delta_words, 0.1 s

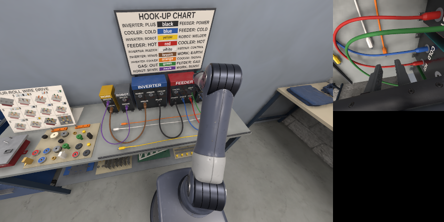R 284 561 617, 39 91 14, -34 0 94, 29. Base. Head -8 48. Camera 718, 0 74 67, 100 0 0

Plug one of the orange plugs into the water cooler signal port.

R right 14 down 15 near 4 cw 7 B500500500
